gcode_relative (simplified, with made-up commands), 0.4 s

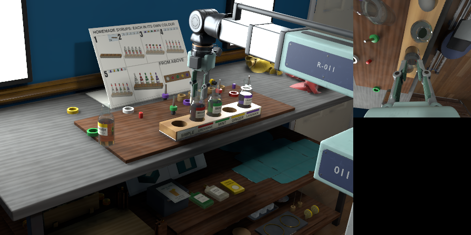R 13 -640 135, 0 0 -100, -28 96 0, 24. Base. Camera 900 277 588, -60 -69 -39, -77 64 5

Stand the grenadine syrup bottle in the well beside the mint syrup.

G91 G1 X0.0 Y0.2 Z-0.7 A0.0 B0.0 C0.0 S43.9
